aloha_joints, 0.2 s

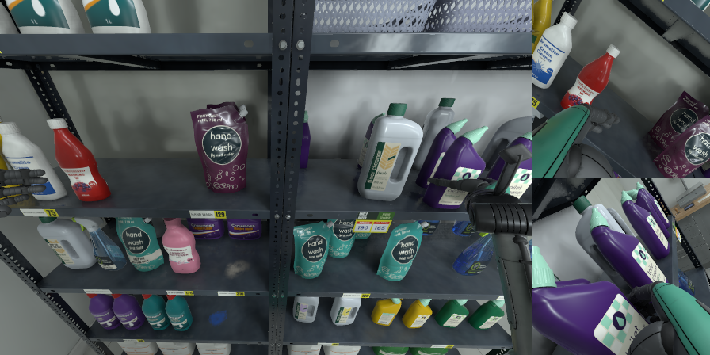R joints 11 21 21 123 -10 -67 103, 511 -484 75, 97 -1 -25, -2 -100 -1, 78, tips 15 0 125, 21 93 126, 4 94 125, -13 93 121, -28 92 108. L joints -9 33 67 134 89 -81 64, 328 392 152, 56 -79 -26, -82 -58 0, 96, tips 15 17 120, 21 -109 123, 4 -112 123, -13 -112 119, -28 -109 99. Torso joints 430. Base. Camera 93 2 299, 89 1 -46, 1 -100 0
[-0.149, 0.570, 1.170, 2.344, 1.556, -1.414, 1.111, 1.00, 0.015, 0.017, 0.120, 0.021, -0.109, 0.123, 0.004, -0.112, 0.123, -0.013, -0.112, 0.119, -0.028, -0.109, 0.099, 0.198, 0.375, 0.365, 2.153, -0.174, -1.177, 1.805, 0.82, 0.015, 0.000, 0.125, 0.021, 0.093, 0.126, 0.004, 0.094, 0.125, -0.013, 0.093, 0.121, -0.028, 0.092, 0.108, 0.430, 0.000, 0.000, 0.000]

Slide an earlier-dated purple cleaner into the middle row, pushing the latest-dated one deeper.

[-0.149, 0.571, 1.170, 2.345, 1.555, -1.413, 1.112, 1.00, 0.015, 0.018, 0.119, 0.021, -0.111, 0.121, 0.004, -0.112, 0.122, -0.013, -0.111, 0.119, -0.028, -0.109, 0.099, 0.201, 0.376, 0.367, 2.150, -0.171, -1.179, 1.805, 0.67, 0.016, 0.030, 0.124, 0.020, 0.077, 0.127, 0.004, 0.087, 0.125, -0.012, 0.086, 0.122, -0.027, 0.093, 0.108, 0.430, 0.000, 0.000, 0.000]
